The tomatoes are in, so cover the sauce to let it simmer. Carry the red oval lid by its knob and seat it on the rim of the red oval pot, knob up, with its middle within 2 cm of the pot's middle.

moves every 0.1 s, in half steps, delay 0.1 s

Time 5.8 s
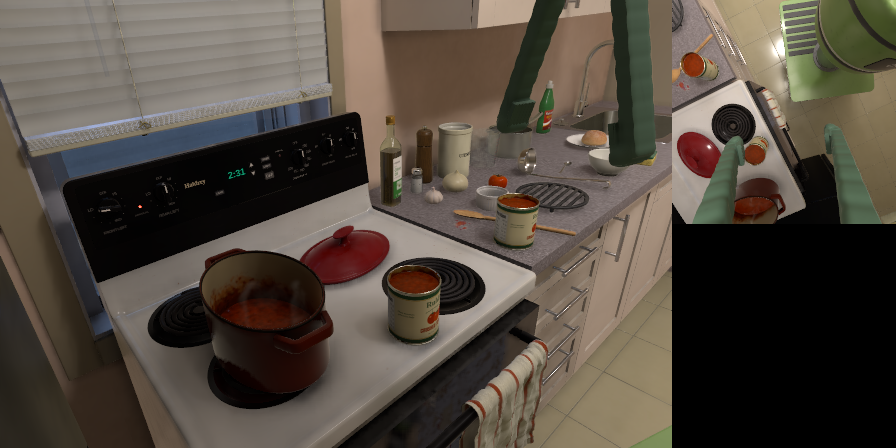C526 R561539373500600500538500407140e622389340

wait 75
R493506510500500500491
R481512522500498500482
R467522538500494500500
R456530552500490500474
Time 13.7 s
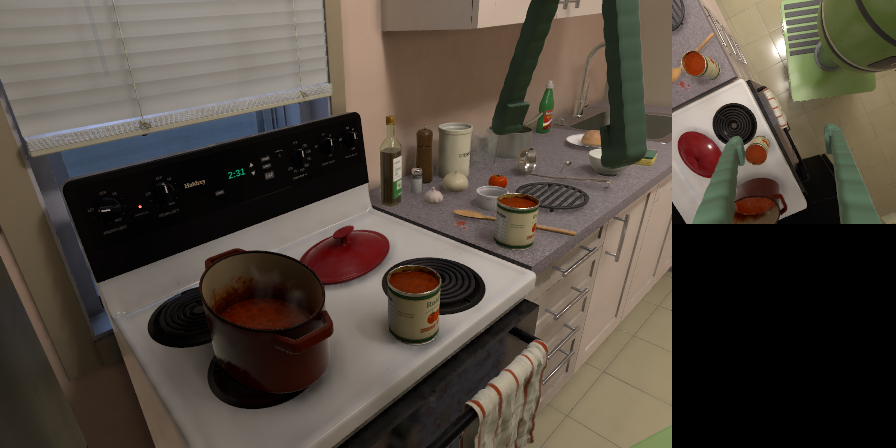C526 R560540375500600500538500408140e619390342

R448540560500488500500
R442546566502488501466
R440548569503486503500
R442548568503484503473
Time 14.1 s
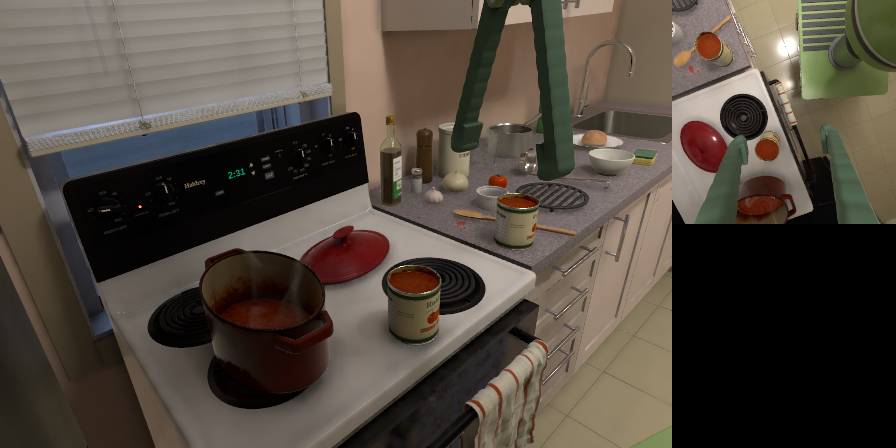C526 R549549388501600499546499411124e606398352

R442550568502486501500
R442552568502486501482
R440552569503486503500
R442550568503486503488
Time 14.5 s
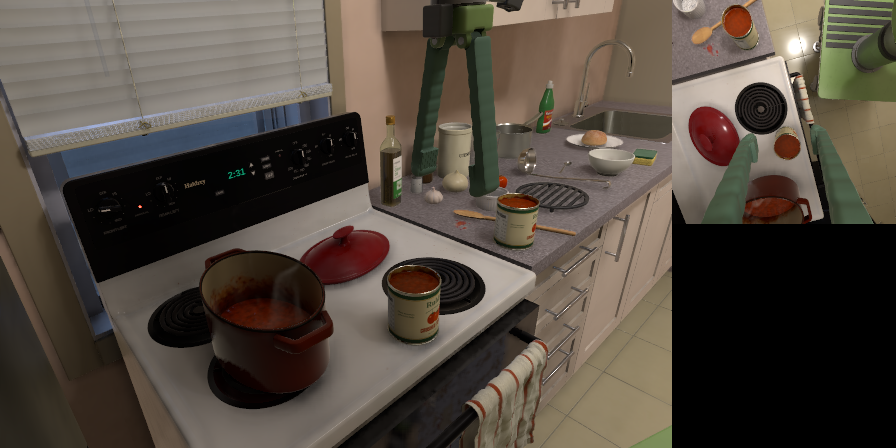C526 R536560403501600499555499417090e592410364

R442548568503486503500
R440548569503486503486
R440548569503486503500
R440550569503486503487
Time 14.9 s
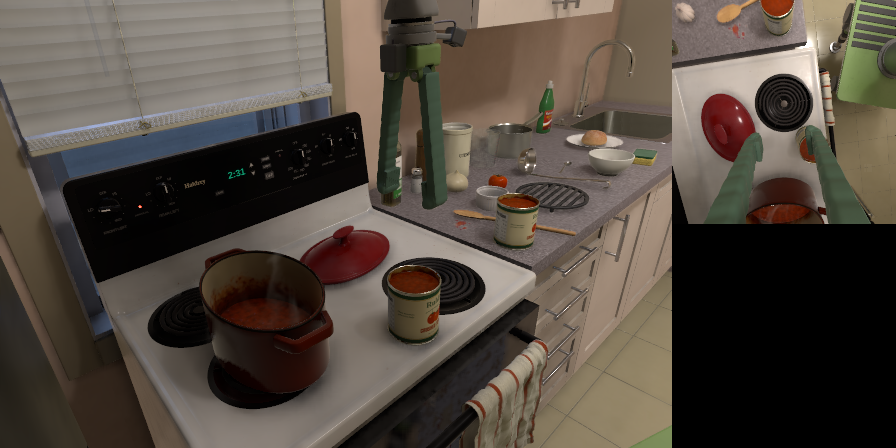C526 R523571418501600500564499423074e582426374

R440550569503486503500
R440548569503486503500
R440548569503486503500
R440548569503486503500
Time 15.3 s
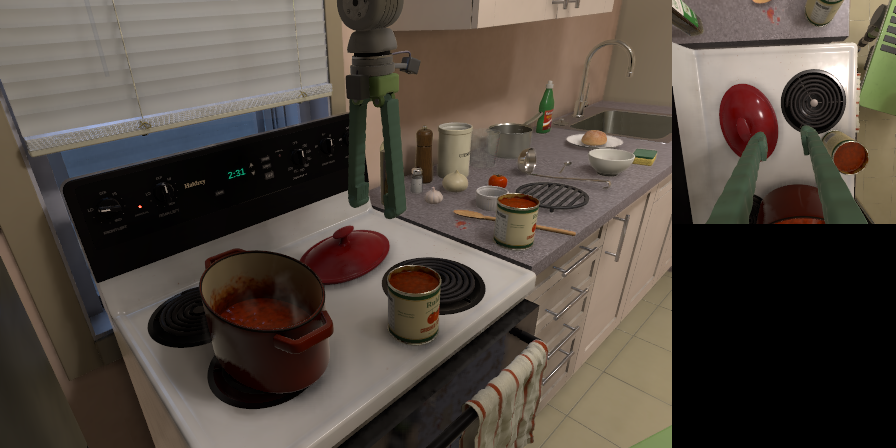C526 R510582433500600500572500430061e574446383

R445546563503488503500
R453542555503490503500
R465534539
R477524523
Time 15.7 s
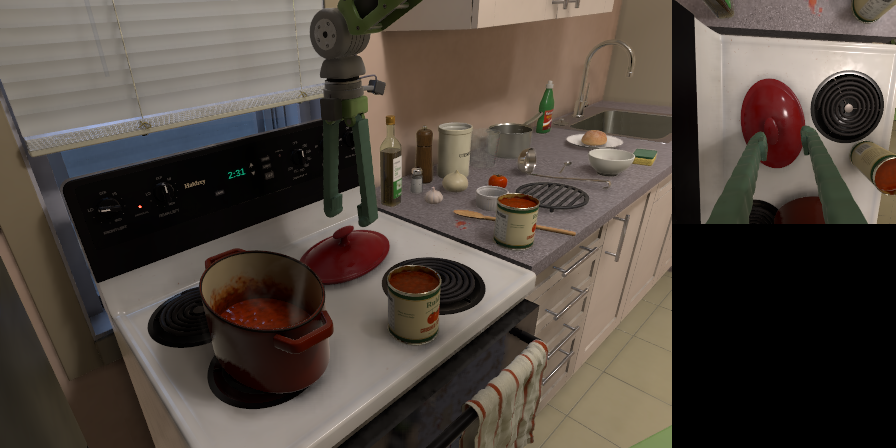C526 R499592446500600500578500438061e569474390

R489512511
hold
hold
hold
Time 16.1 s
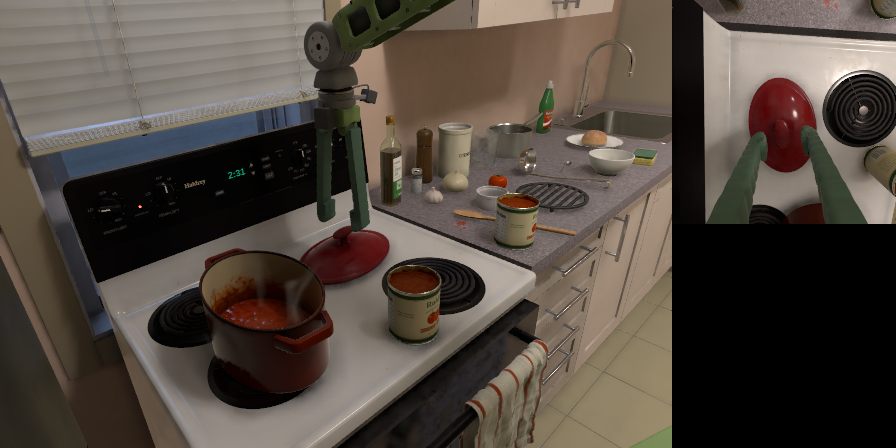C526 R496595449499600501578501438061e568483390

hold
hold
R499510502500500500496
R499522504500500500491
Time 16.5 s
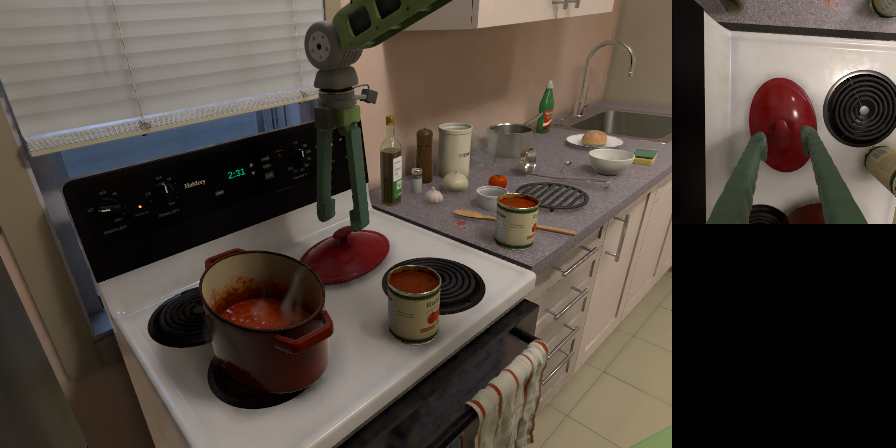C526 R496595449499600501578502438061e568482390

R501536504
R501540502500502500486
R501536502
R499526502
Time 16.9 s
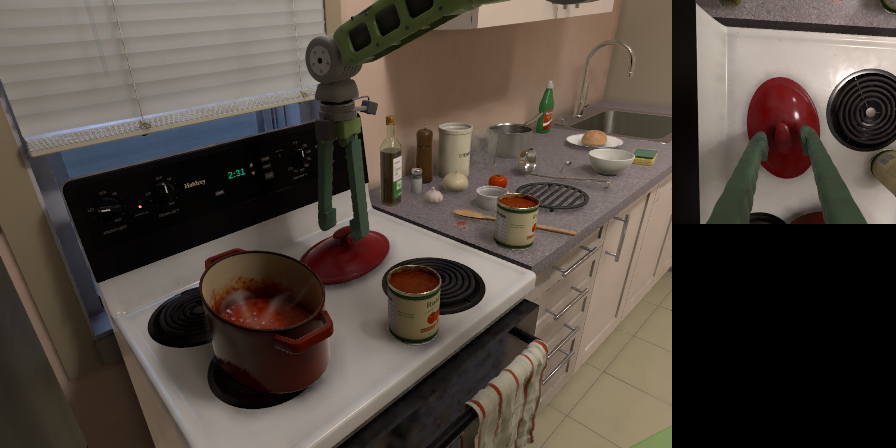C526 R496602450499600501578501437055e568491391

R498512501
hold
R498500501
R500500500500500500460
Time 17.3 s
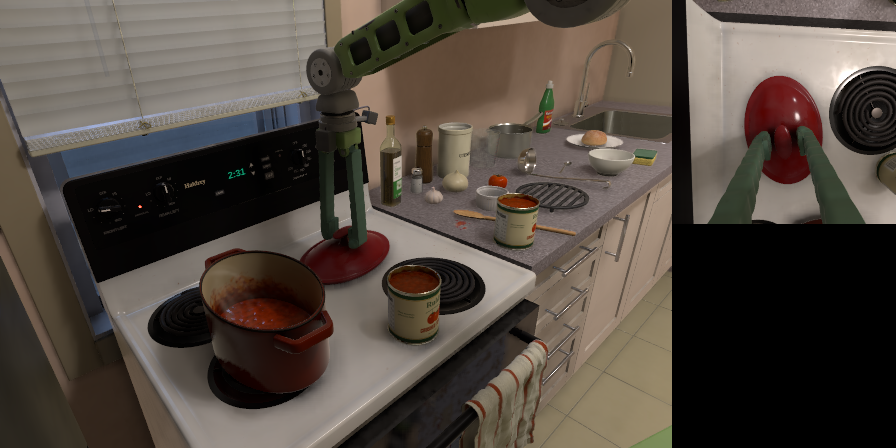C526 R496605450499600501578501437047e568495391

R500500500500500500460
R500500500501500502460
hold
R500500500500500500500
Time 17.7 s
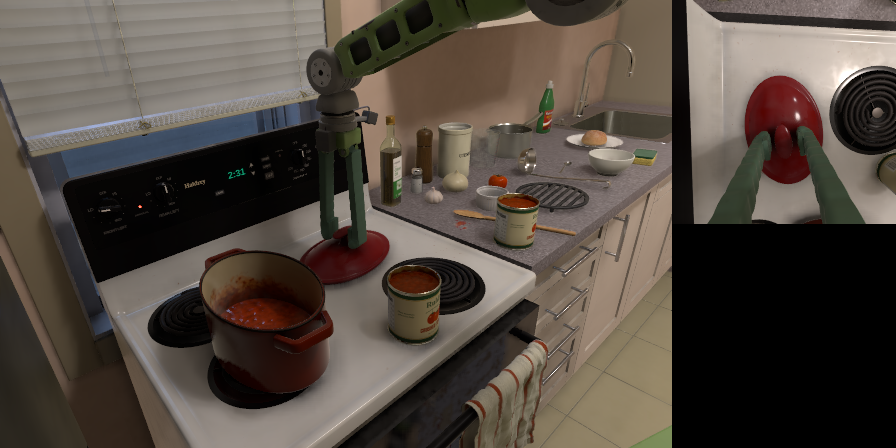C526 R496605450498600501578502437047e568493391

R500500500499500498460
R500500500500500500466
hold
hold
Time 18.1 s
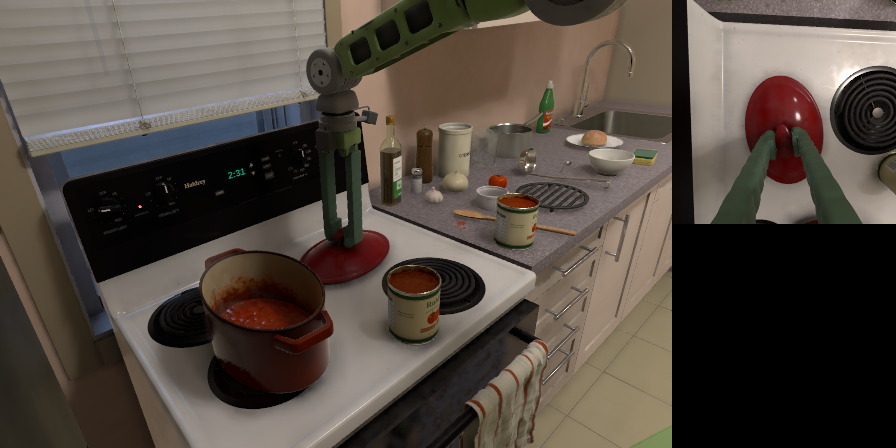C526 R496605450498600501578502437026e568494391

hold
hold
hold
hold
R500490500
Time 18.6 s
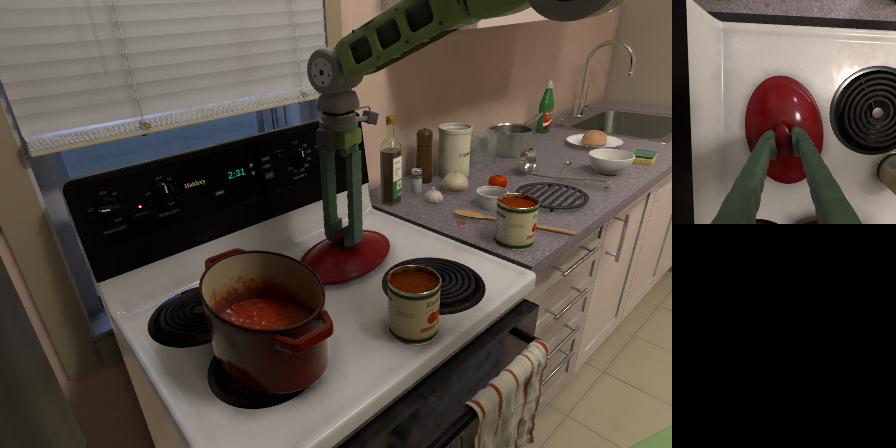C526 R496605450498600501578502437024e568493391

R500476500
R500456500
R499434502
R499426502
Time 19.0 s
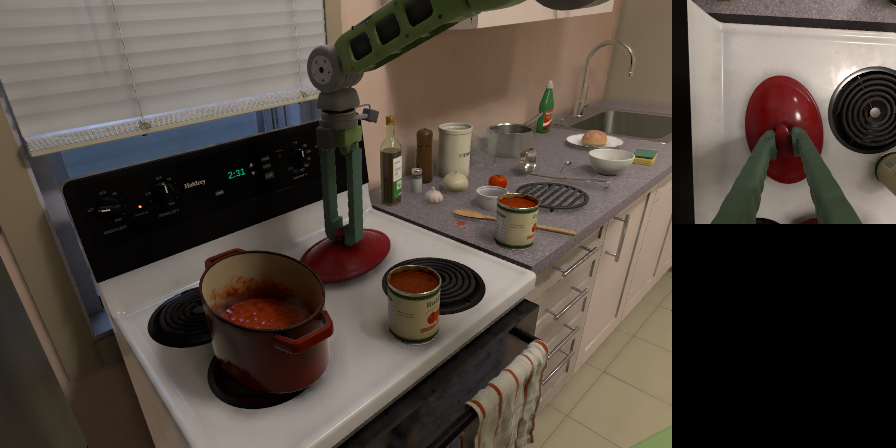C526 R496603450499600501578502437024e568489391

R498422501
R500436500
R500454500
R502478499
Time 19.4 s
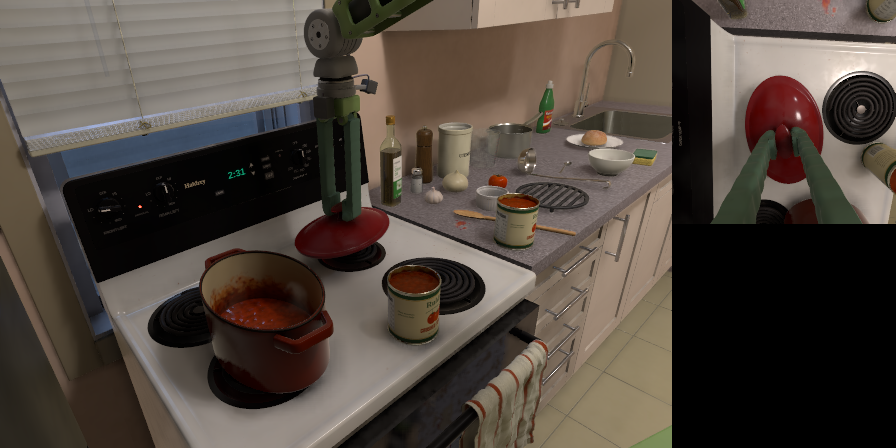C526 R496589450498600501578502437024e569478391

R500486500
hold
hold
hold
hold
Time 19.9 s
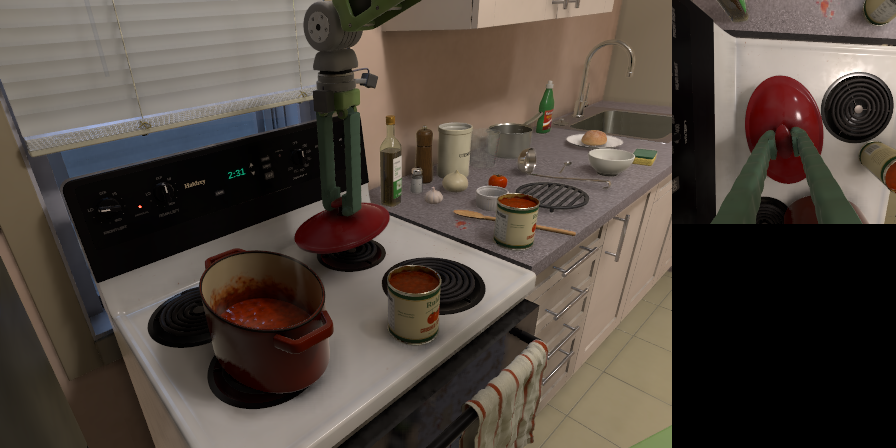C526 R496588450498600501578502437024e569477391

hold
hold
R500488500
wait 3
R501478496500498500500
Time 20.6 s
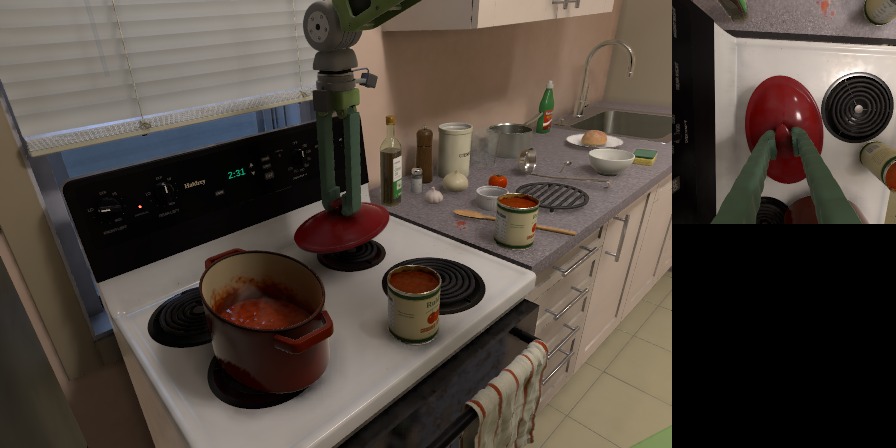C526 R496588450498600501578502437024e569477391

R500468494500496500500
R498460492502492499500
R497456488502488499500
R495452483500482500500
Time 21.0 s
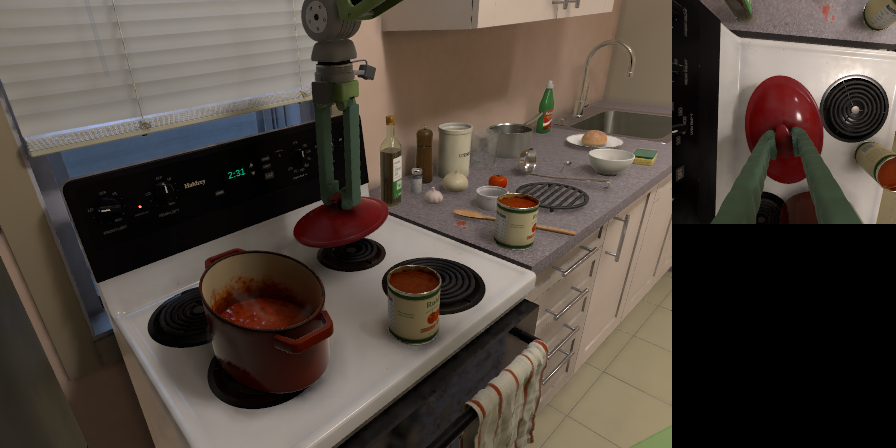C526 R495583449499600502581502441024e569474390

R492448479500478500500
R491448476500476500500
R487448470500476500500
R487452462500476500500
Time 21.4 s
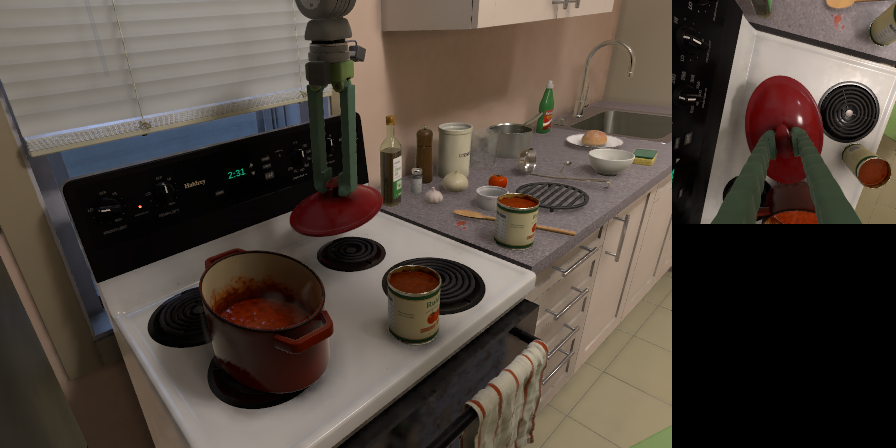C526 R493575444498600501590502456024e569466387

R485456461500476500500
R482460459500476500500
R482464457500476500500
R481468453500476500500
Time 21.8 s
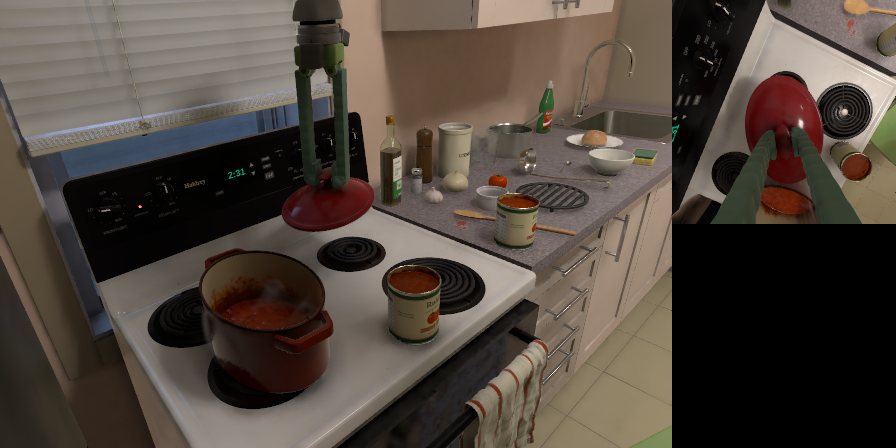C526 R490568435498600501596502474024e567458382

R483472453500476500500
R479474454500474500500
R480478452498474501500
R478482450498476501500
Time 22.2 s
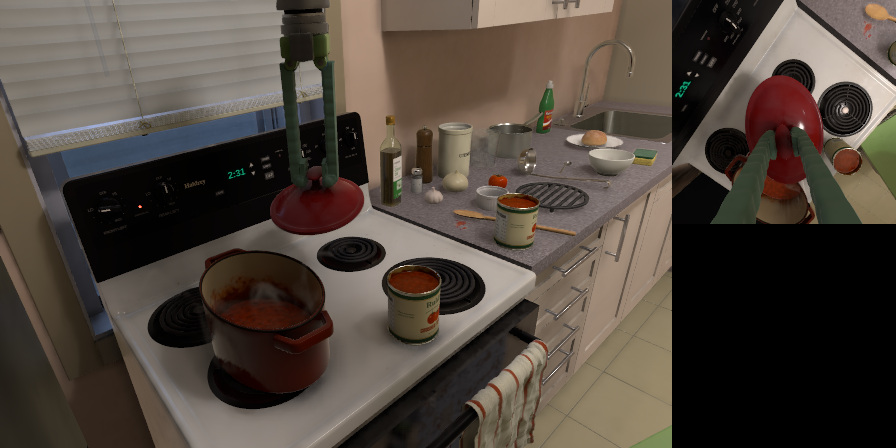C526 R485564425499600500600501493024e566454377

R478484452500476500500
R478484452500476500500
R480486452501476502500
R480490452501476502500
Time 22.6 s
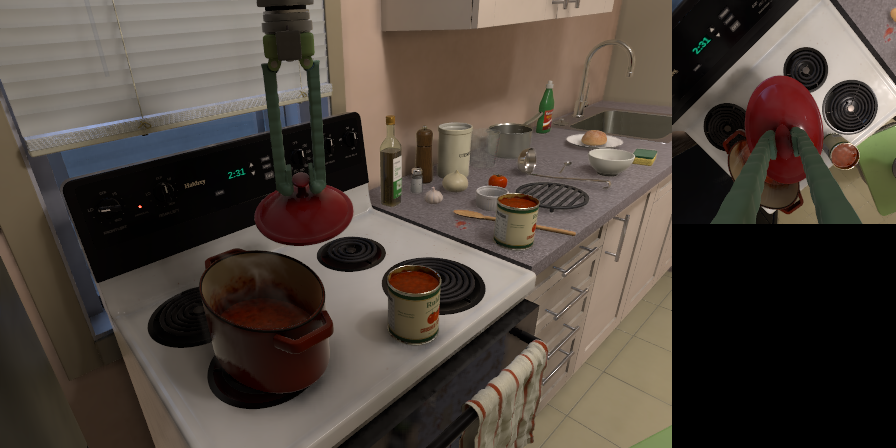C526 R480563414498600499599502512024e563452372

R480492452500474500500
R476492453500474500500
R478494452500476500500
R480496452500476500500
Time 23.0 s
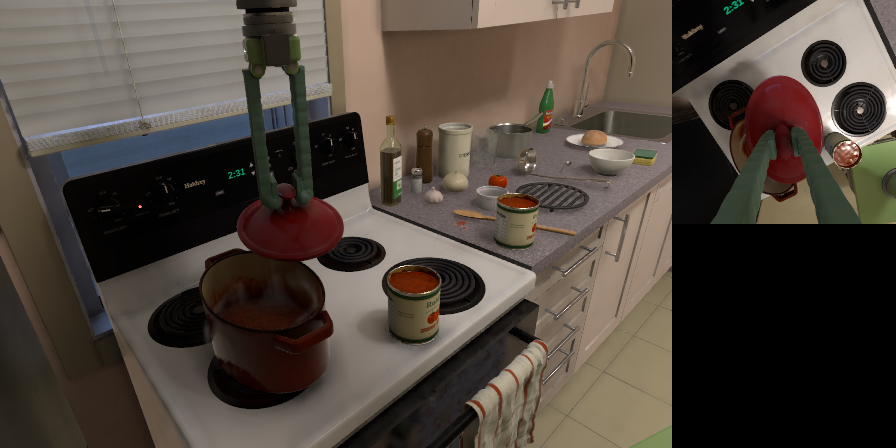C526 R475564404498600499595502532024e561452366

R478498452500476500500
R479498454500476500500
R481498455500476500500
R483496461501480502500
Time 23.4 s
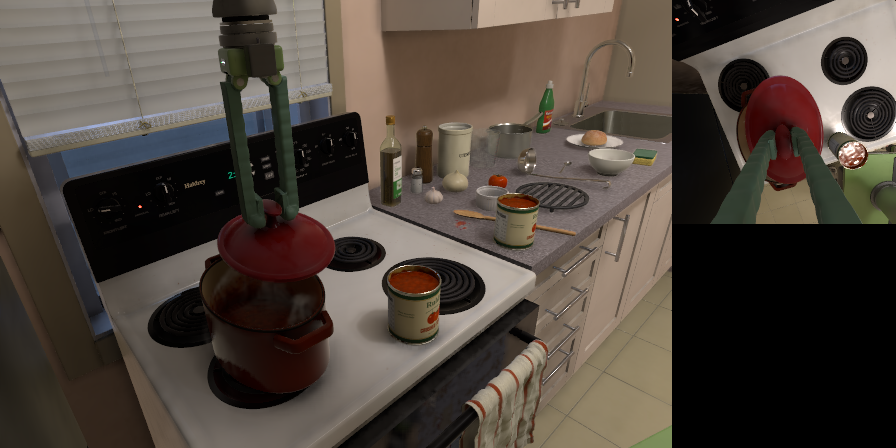C526 R470566393499600499587501549024e558454361

R484496467499484502500
R487498470498488501500
R487498470500490500500
R488498472
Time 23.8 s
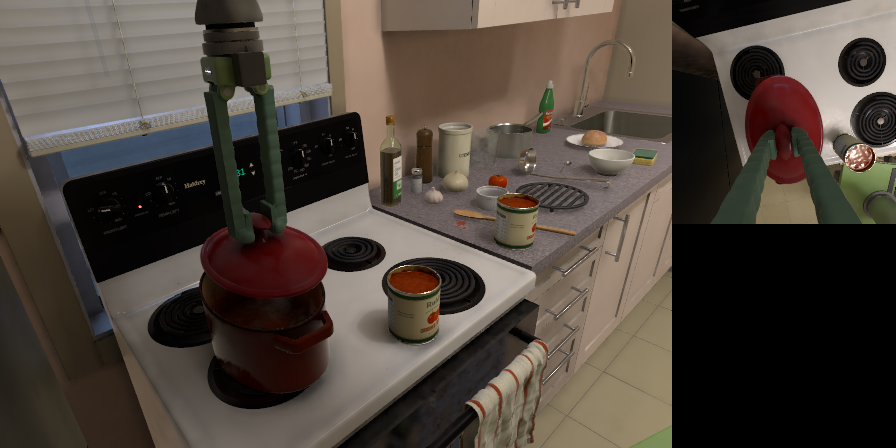C526 R467568386499600498580502559024e555456358

R490494480
R498492492
hold
R502488499
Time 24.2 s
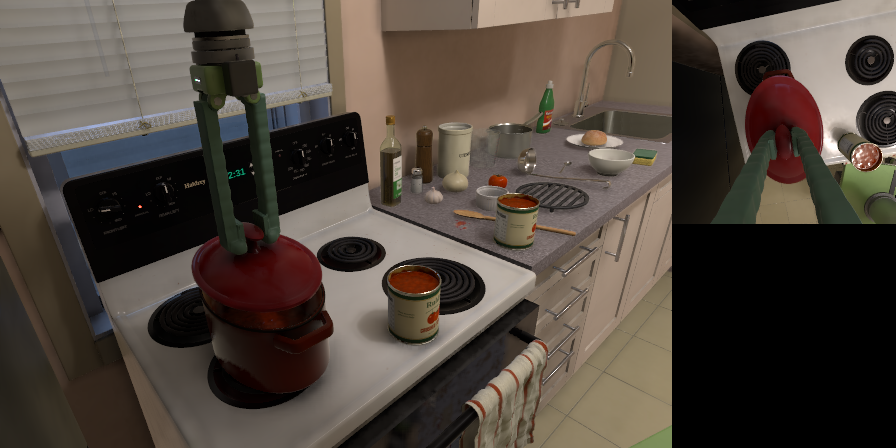C526 R465569383499600499580502560024e554458355

hold
hold
hold
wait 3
R502492499
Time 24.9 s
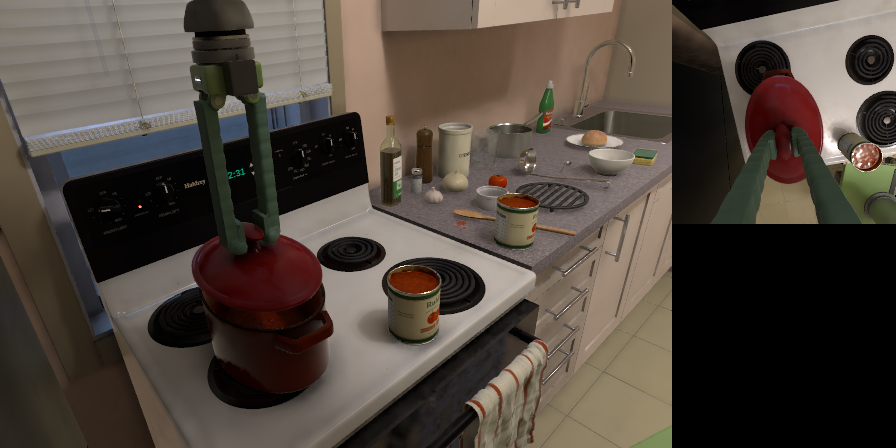C526 R465569383499600499580502560024e554457355

R502496499
R504498499
R504498499
R502498499
